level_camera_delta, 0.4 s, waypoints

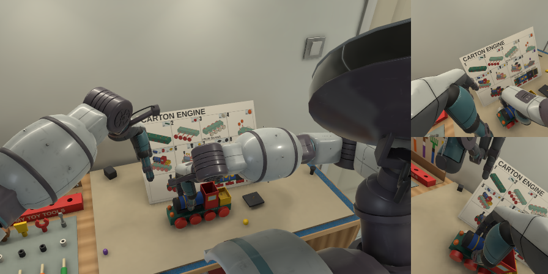R -44 732 735, -1 100 -1, -36 1 93, 35, tips 21 28 154, 33 84 154, 9 83 155. L -154 585 726, 28 96 -10, 21 -16 -96, 79, tips 21 5 154, 27 -124 155, 7 -63 122. Base. Camera 822, 1 56 83, 100 -2 0

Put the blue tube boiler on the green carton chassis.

R500500500500500500485t501509498i500497500m501496498 L500500500500500500506t500509499i495495498m501509471 B500500500
